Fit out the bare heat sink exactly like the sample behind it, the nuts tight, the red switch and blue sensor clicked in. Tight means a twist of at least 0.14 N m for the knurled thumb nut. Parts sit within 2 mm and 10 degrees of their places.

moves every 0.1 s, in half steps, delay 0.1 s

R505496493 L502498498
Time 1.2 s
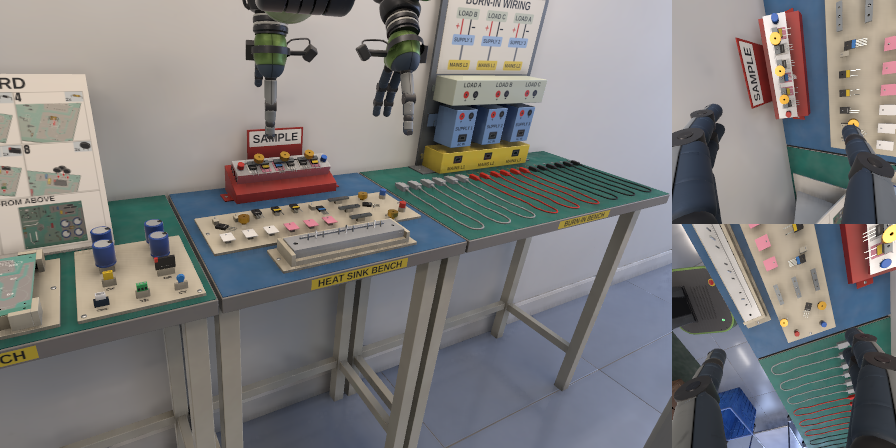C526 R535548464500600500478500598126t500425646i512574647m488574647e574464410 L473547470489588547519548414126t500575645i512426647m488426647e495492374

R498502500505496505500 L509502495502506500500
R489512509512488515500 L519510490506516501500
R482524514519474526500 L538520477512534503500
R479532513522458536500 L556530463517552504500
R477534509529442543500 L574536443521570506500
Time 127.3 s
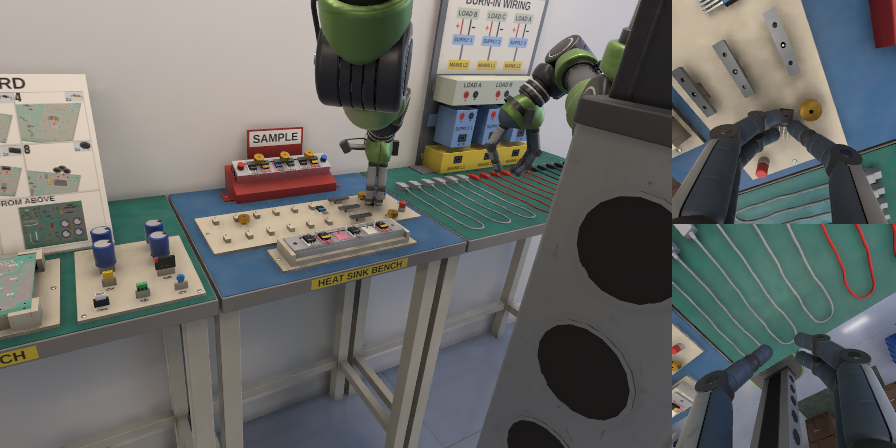C526 R604574480500600500600500497024t500479646i512520647m488520647e601528397 L532597481500600500505500600004t500511646i512490647m488490647e513517382

Lt500495500m500505500
Lt500499500i500502499m500501500
Lt500496498i500504498m500502499
Lt500494497i500505497m500503498
hold
Lm500502499
hold
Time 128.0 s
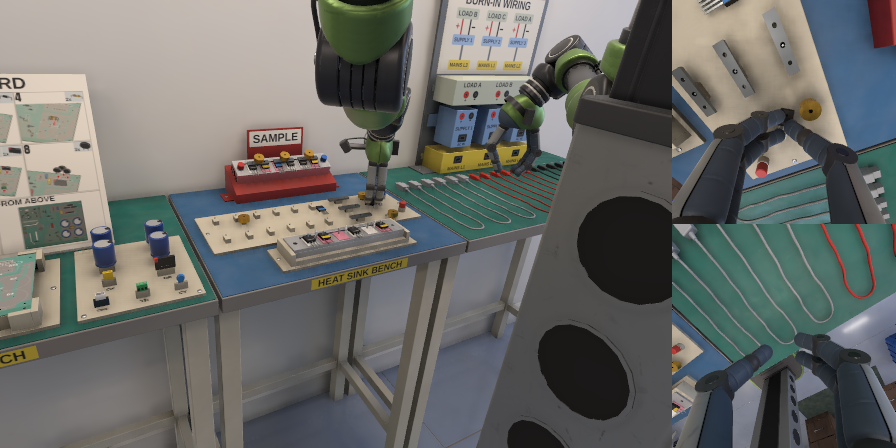C526 R604574480500600500600500497024t500479646i512520647m488520647e601528397 L532597481500600500505500600000t500509646i512492647m488496645e513517382

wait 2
L500498498
L500494498
L500492498
L500486498
L500480496500498500500
L500474496500494500500
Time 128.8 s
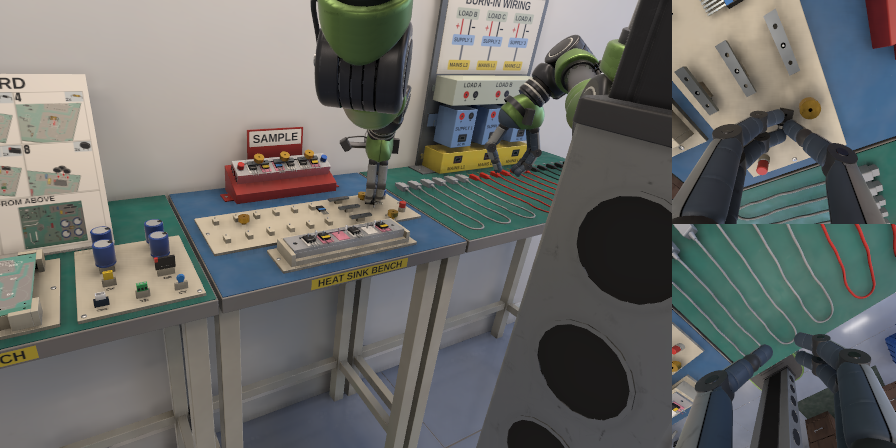C526 R604574481500600500600500497024t500479646i512520647m488520647e601528397 L532595481500600500504500600000t500508645i512491647m488496645e512517381

L499472494500486500500
L499476488500466500500
L498482480500446500500
L497486474500424500500
L496490468500408500500
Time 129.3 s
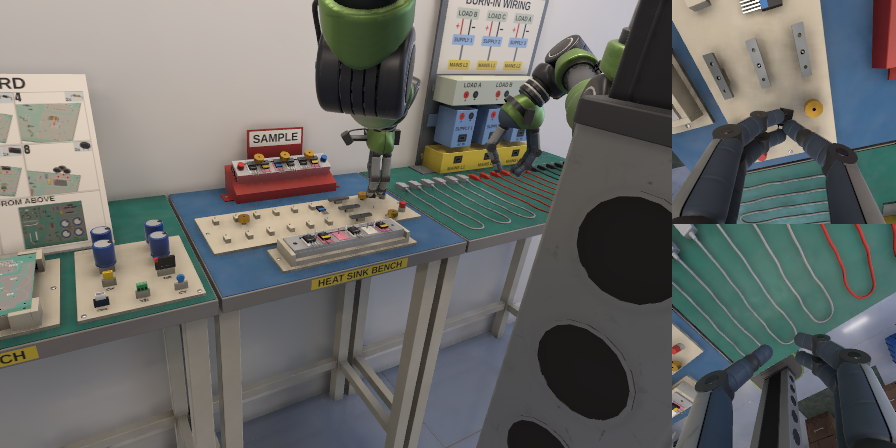C526 R604574480500600500600500497024t500479646i512520647m488520647e601528397 L532590478501600500476501597000t500508645i512491647m488496645e514518379

L496490468500398502500
L494492466500396502500
L496492466500396502500
L496492466500396500500
L496490466508396497500
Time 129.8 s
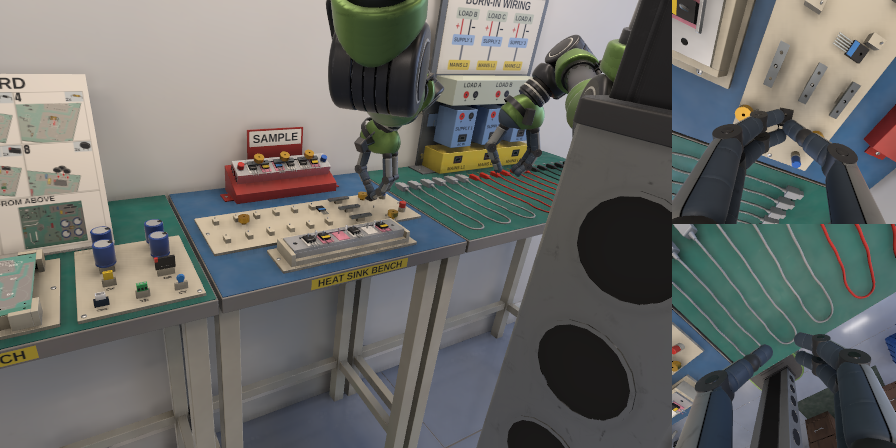C526 R604574481500600500600500497024t500479646i512520647m488520647e601528397 L531589471501600501415500553000t500508645i512491647m488496645e518516381

L496488464515394492500
L496486462523396487500
L496486462524396483500
L493488461524398479500
L494488462523398473500
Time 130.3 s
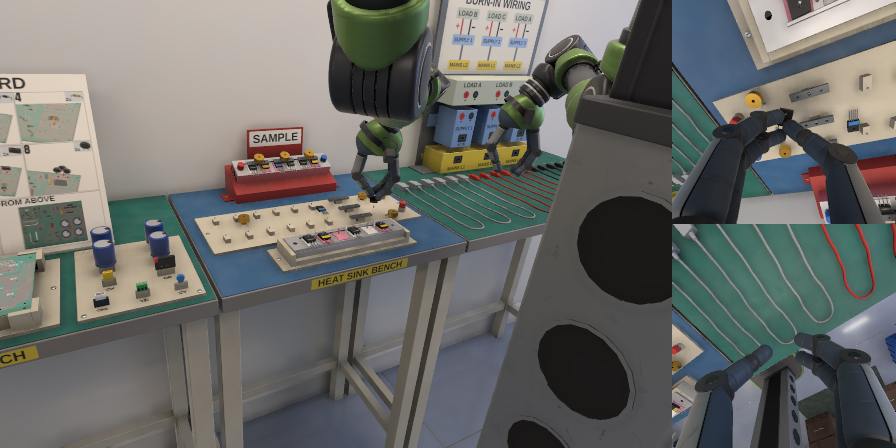C526 R604574480500600500600500497024t500479646i512520647m488520647e601528397 L530586464504598518403508478000t500508645i512491647m488496645e516519377

R500498498 L494488462523398469500
L494488462520400463500
L494488464519402459500
L496488464517404456500
L496490464509404457500
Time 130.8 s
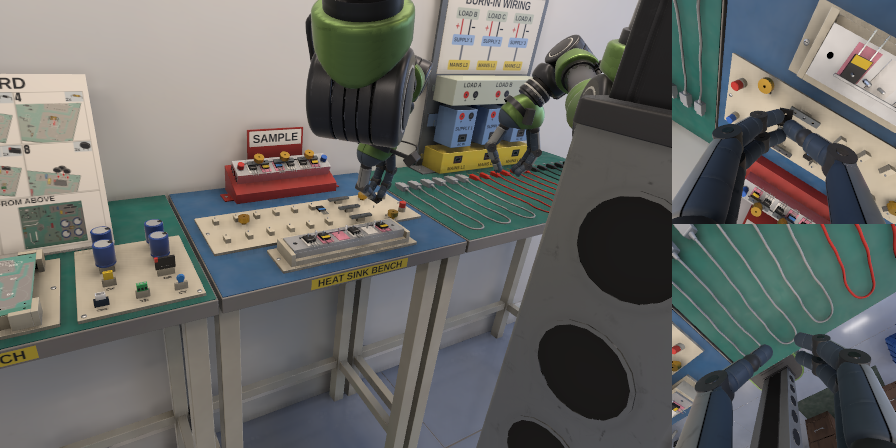C526 R604574480500600500600500497024t500479646i512520647m488520647e601528397 L529584457509592539449537422000t500508645i512491647m488496645e510524366

L496490464499404456500
L494494466489406459500
L494496466481406460500
L494500468474404465500
L496500468468402468500
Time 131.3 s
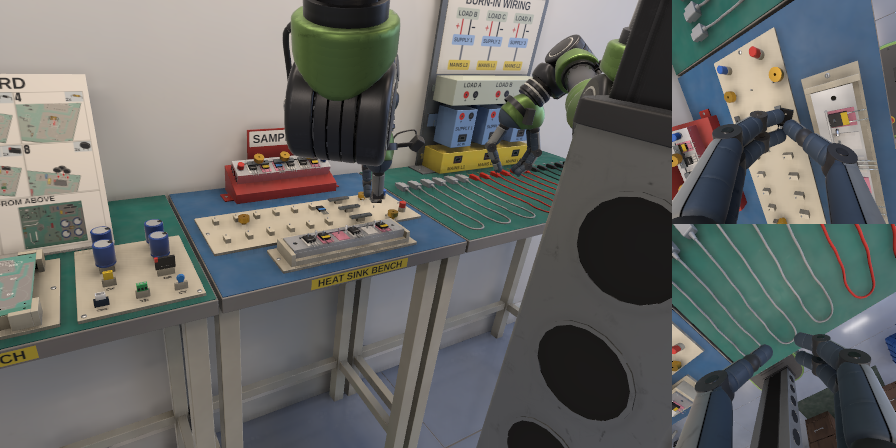C526 R604574481500600500600500497024t500479646i512520647m488520647e601528397 L528583450508592538525535410000t500508645i512491647m488496645e506526360

L496502468464402472500
L496502466465402476500
L496502468467400480500
L496502468468398486500
L496504466469396490500
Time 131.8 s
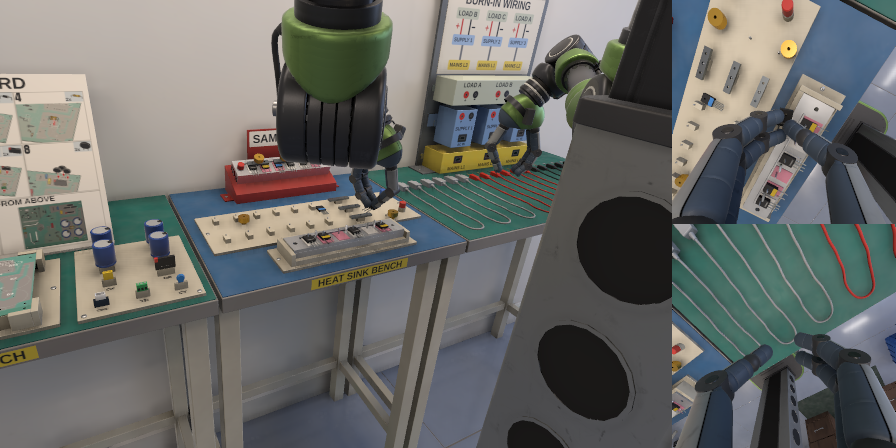C526 R604574481500600500600500497024t500479646i512520647m488520647e601528397 L527584443503599517585506448000t500508645i512491647m488496645e504527357

L496504466469396494500
L496504466475398497500
L496500470482404498500
L496500470490412499500
L499498474498424498500
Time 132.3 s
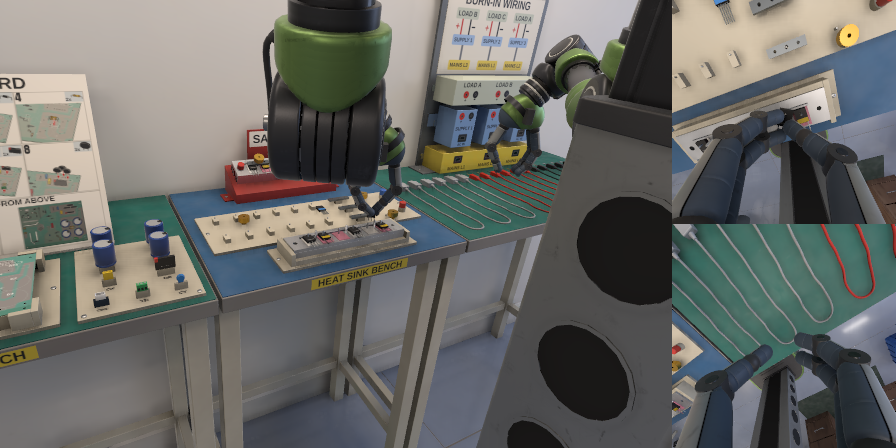C526 R604574480500600500600500497024t500479646i512520647m488520647e601528397 L526584437500600500598500520000t500508645i512491647m488496645e503528347

L497500478500438500500
L498500482502454500500
L499502488500468500500
L499504492500482500500
L500504496500490502500
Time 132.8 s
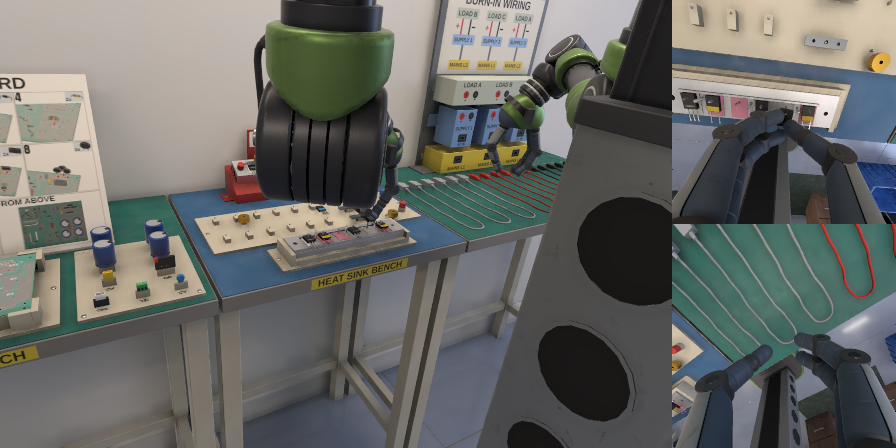C526 R604573480500600500600500497024t500479646i512520647m488520647e601528397 L526585434501600499586500552000t500508645i512491647m488496645e502529339

L500504496
hold
L500502498502500500500
hold
hold
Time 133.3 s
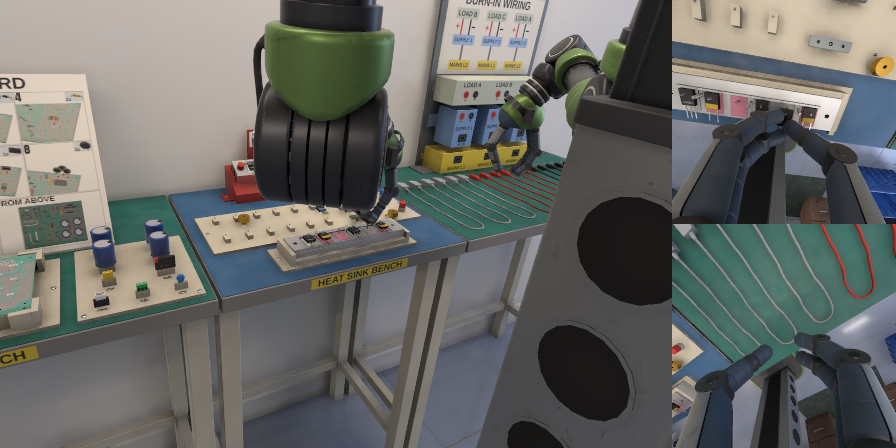C526 R604574480500600500600500497024t500479646i512520647m488520647e601528397 L526586433500600500585500553000t500508645i512491647m488496645e502529338

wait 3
L500500498
L500502498
L502504498
L502506500
L500506500
L500506498
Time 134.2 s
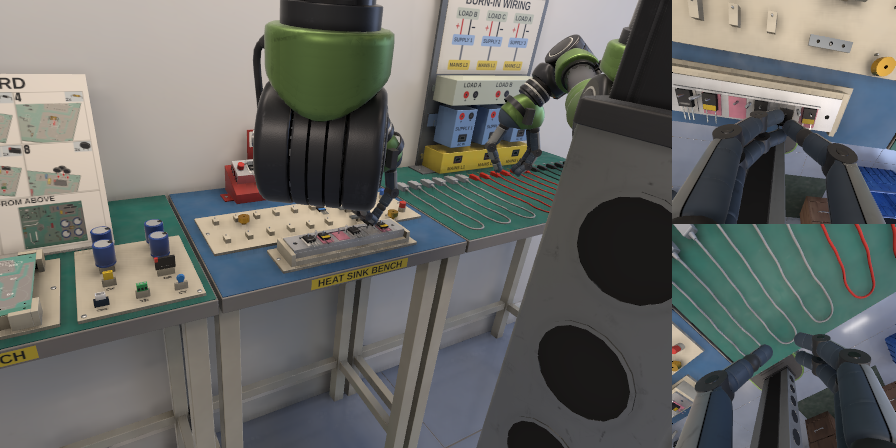C526 R604574480500600500600500497024t500479646i512520647m488520647e601528397 L526587434500600500585500553000t500508645i512491647m488496645e502529338

hold
hold
hold
L500504498
L500508498
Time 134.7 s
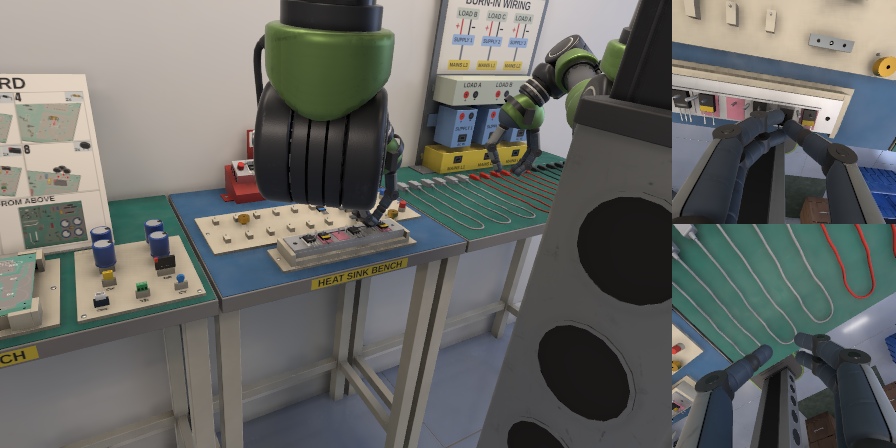C526 R604574480500600500600500497024t500479646i512520647m488520647e601528397 L526587434500600500585500553000t500508645i512491647m488496645e502529338

L500512498
L500510498
hold
hold
hold
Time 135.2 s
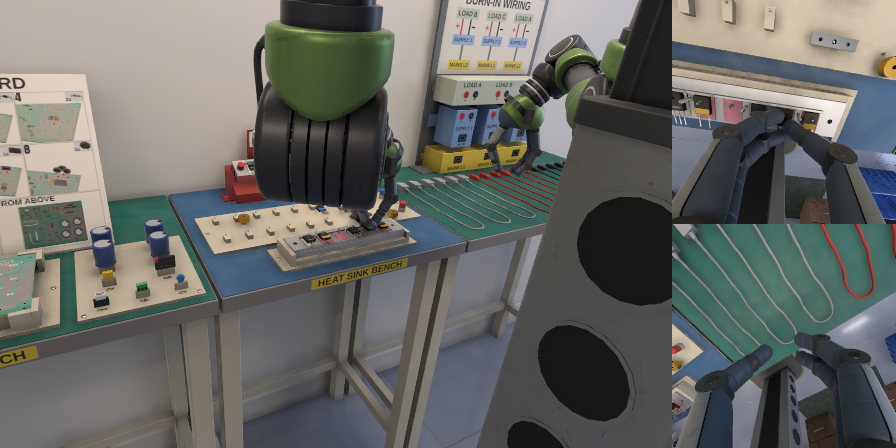C526 R604574480500600500600500497024t500479646i512520647m488520647e601528397 L526589434500600500585500553000t500508645i512491647m488496645e502529338

hold
Lt500500499i500502499m500496501
Lt500507500i500495499m500489501
Lt500512500i500489499m500485501
Lt500512501m500487501
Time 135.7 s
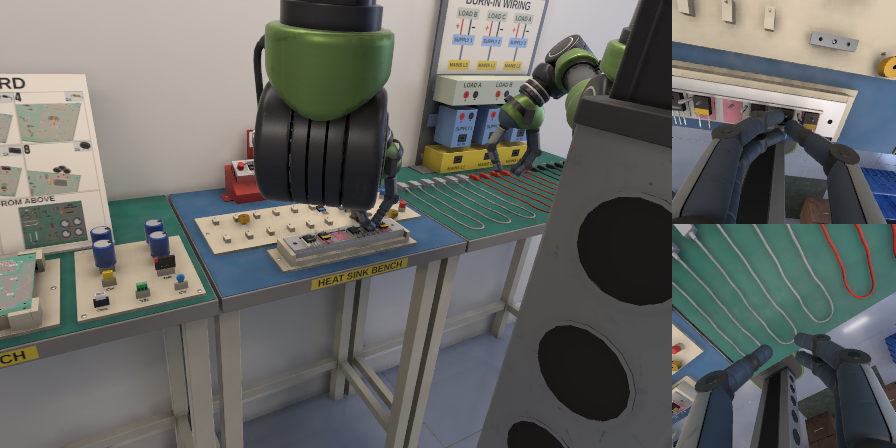C526 R604574480500600500600500497024t500479646i512520647m488520647e601528397 L526589434500600500585500553008t500513645i512488646m488488646e502529338

hold
Lt500505500
Lt500502500
hold
hold
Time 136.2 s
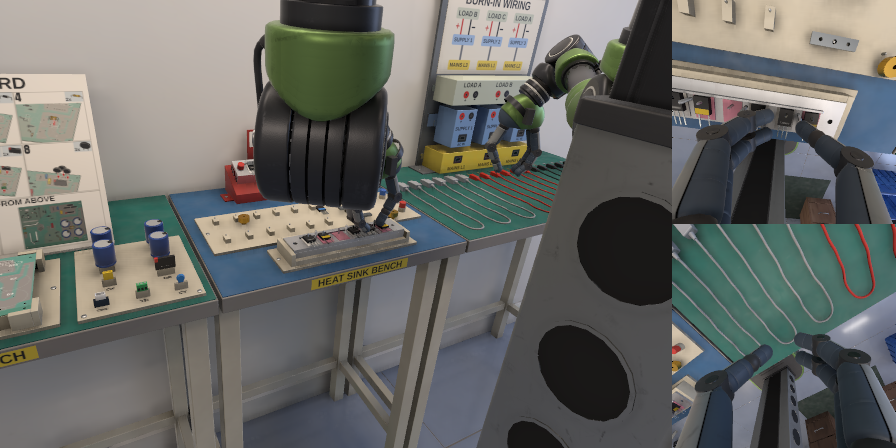C526 R604574480500600500600500497024t500479646i512520647m488520647e601528397 L526589434500600500585500553024t500521645i512480646m488480646e502529338

L500496498
L500494498
L500492498
L500490498
L498486498
L496482500498500502500
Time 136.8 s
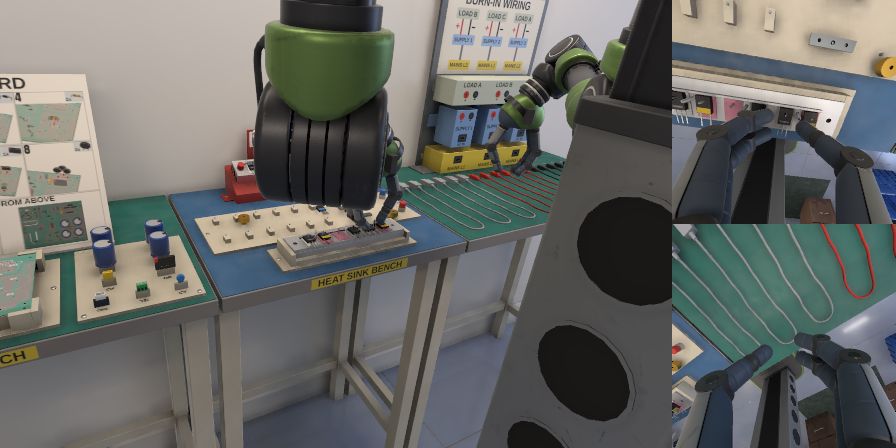C526 R604574480500600500600500497024t500479646i512520647m488520647e601528397 L526588434500600500585500553024t500522646i512480646m488480646e502529338

L491478507498500504500
L480480522497504508500
L466486538496510515500
L447496561492514521500
L433502578489518525500
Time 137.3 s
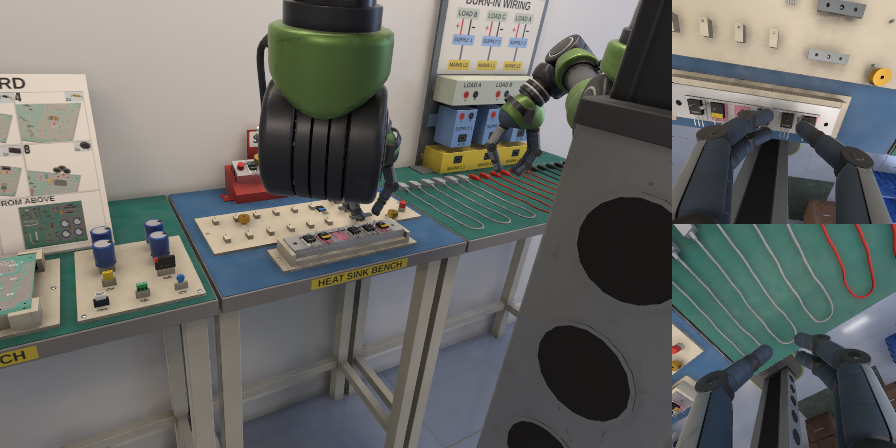C526 R604573480500600500600500497024t500479646i512520647m488520647e601528397 L522585438494600498586506550024t500522646i512480646m488480646e503528346

L424508590487520528500
L424510590485520528500
L431512579488518522500
L438510568492516515500
L450508552495512509500
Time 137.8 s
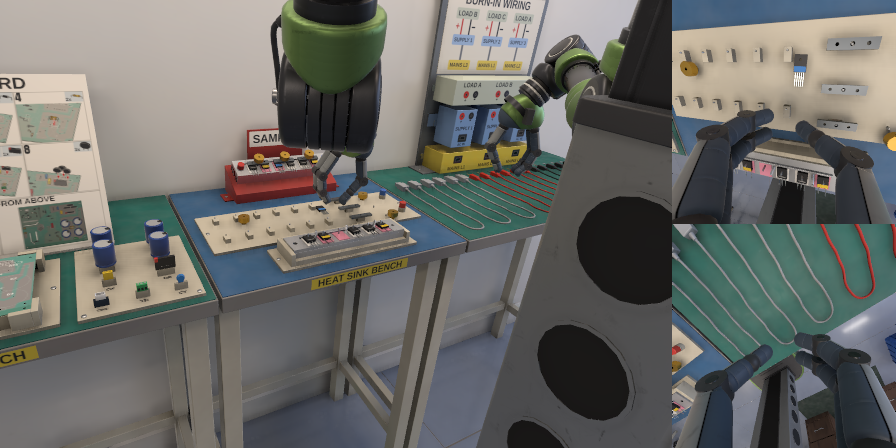C526 R604574481500600500600500497024t500479646i512520647m488520647e601528397 L507587457475596491589527536024t500522646i512480646m488480646e503522371

L461506541498510504500
L475508525
L486508514500504500500
L493506505
L498506500
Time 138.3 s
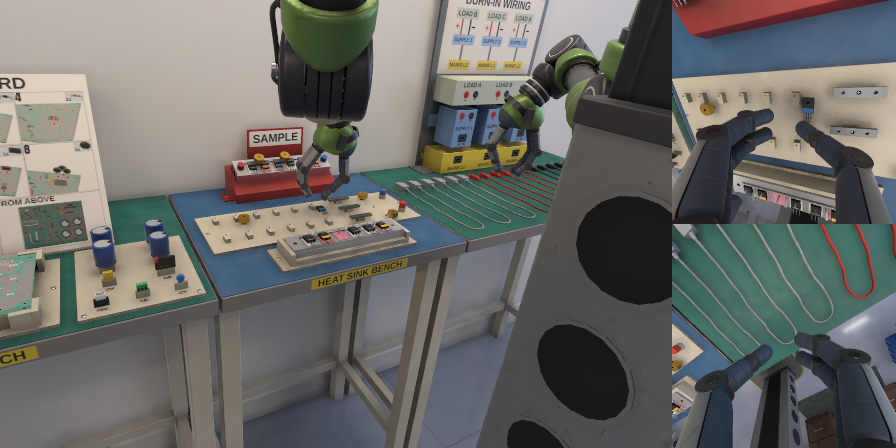C526 R604574480500600500600500497024t500479646i512520647m488520647e601528397 L500589465472595490590530530024t500522646i512480646m488480646e501519379

hold
hold
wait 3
L498502502
L495506507
L493510511
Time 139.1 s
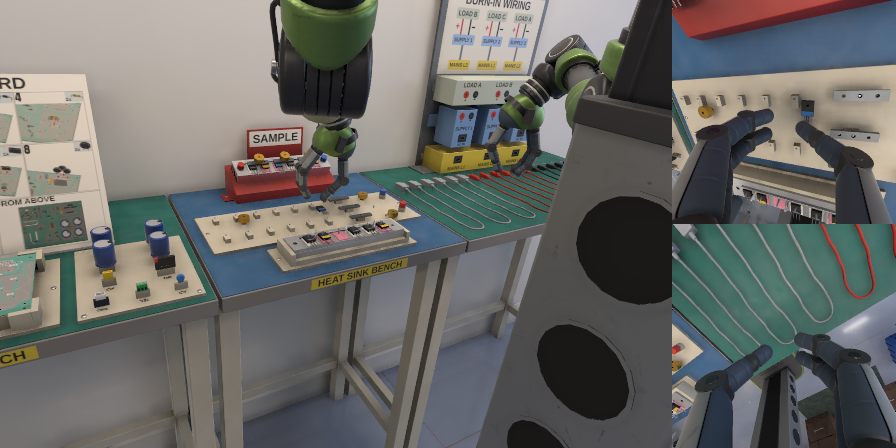C526 R604574480500600500600500497024t500479646i512520647m488520647e601528397 L500590465472595490591530530024t500522646i512480646m488480646e501518380

L493514513
L495518509
L497518506
L498516502
L500512498
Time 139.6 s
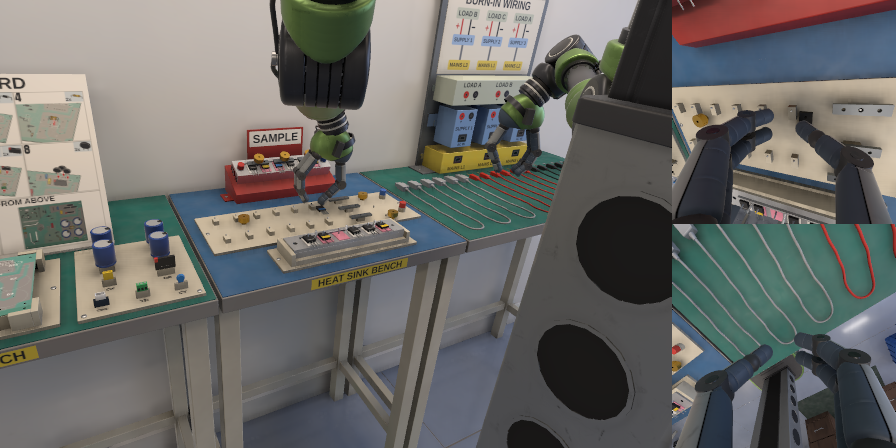C526 R604574481500600500600500497024t500479646i512520647m488520647e601528397 L499594468472595490590530530024t500522646i512480646m488480646e501517383

L501508494
L501502490
L502502482
L503502475
L505502471
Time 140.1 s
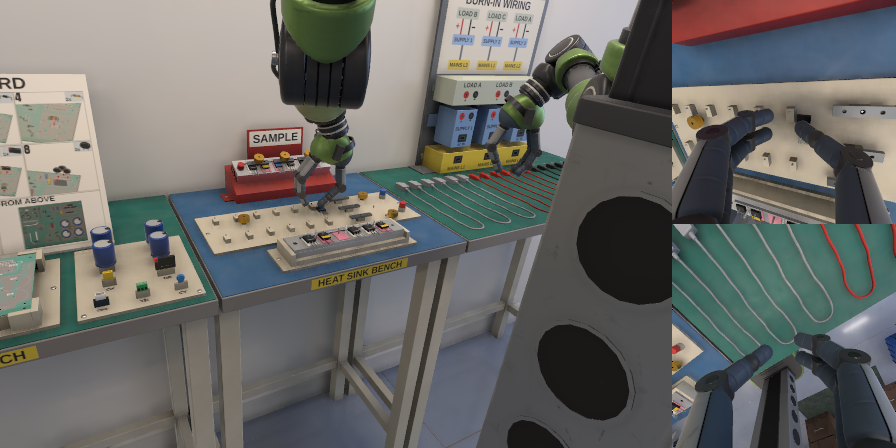C526 R604574480500600500600500497024t500479646i512520647m488520647e601528397 L499595466472596491591530530023t500520645i512480646m488480646e501518381

L505500471
L505500475
L504502481
L503502488t500502501
hold
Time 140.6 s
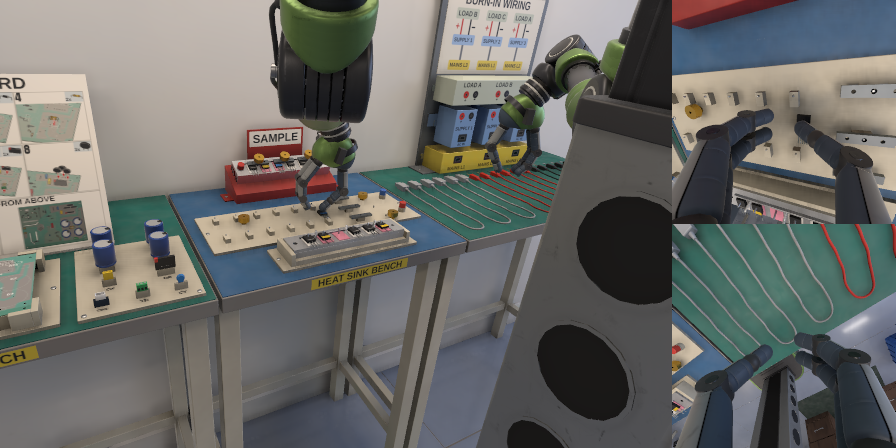C526 R604574480500600500600500497024t500479646i512520647m488520647e601528397 L500595462472596491591530530023t500520645i512480646m488480646e501520377

hold
Lt500503501
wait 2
L498498496t500504501
L498496496
L498490498
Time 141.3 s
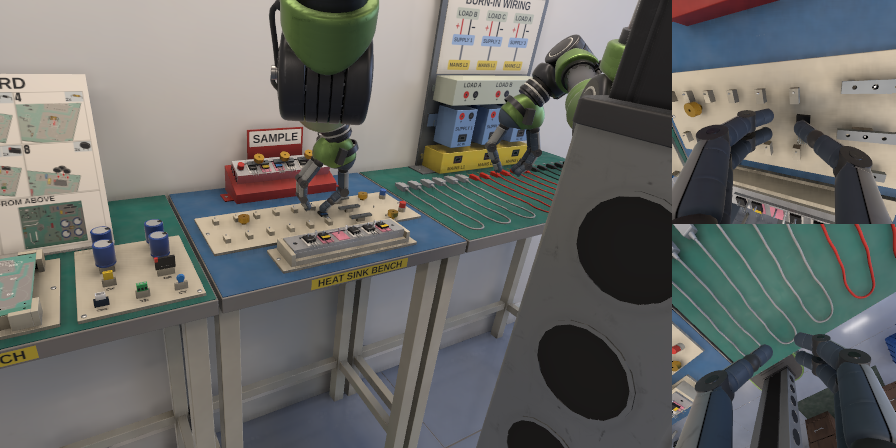C526 R604574480500600500600500497024t500479646i512520647m488520647e601528397 L500595462472595491591530530023t500521645i512480646m488480646e501520376

L500484498t500503501
L500474498t500501500
L500468498t500498499
L500472498
hold
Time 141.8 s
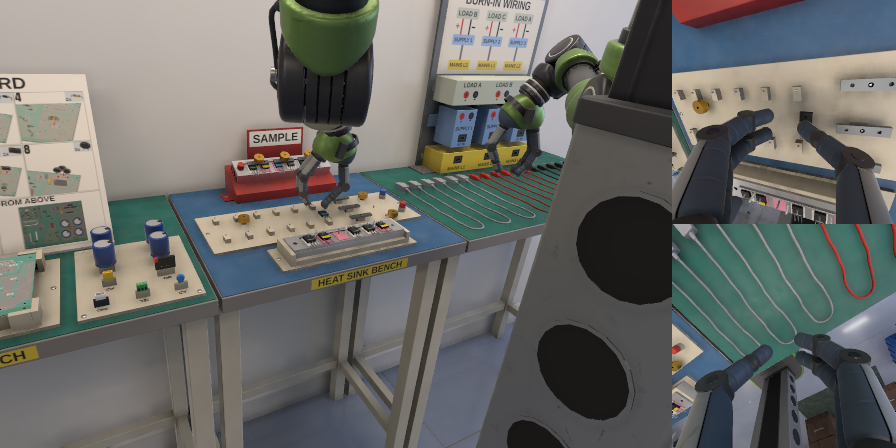C526 R604574480500600500600500497024t500479646i512520647m488520647e601528397 L500590462472595491591530530025t500523646i512480646m488480646e502520376

Lt500499500
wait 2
L500498498502498496500t500495500i500504500m500505500
L502500498503496492500
L504500498507494487500t500499500i500500501m500501500
L508502497510492483500t500497499i500503499m500503499
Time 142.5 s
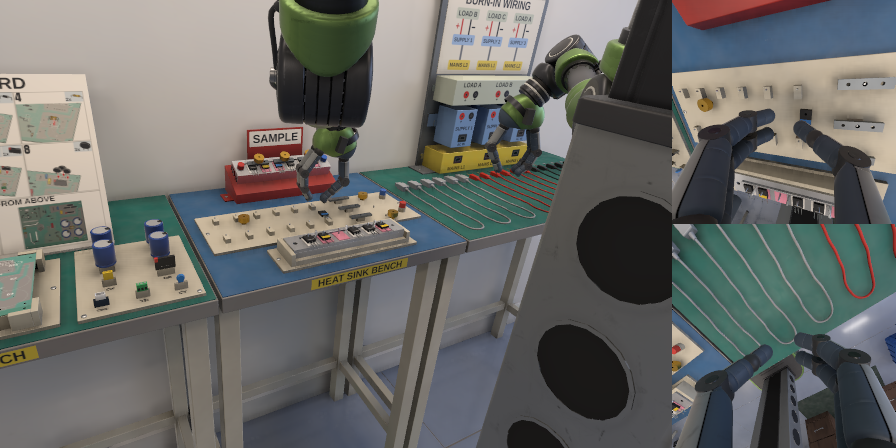C526 R604574481500600500600500497024t500479646i512520647m488520647e601528397 L500589462475596491591527532017t500517645i512483646m488484647e501521375

L512504497513486474500t500499500i500502500m500501500
L516506498514482468500t500497499i500503499m500503499
L516510496512482468500t500496499i500503499m500503499
L514512498511484473500t500495499i500503499m500503499
L508512499
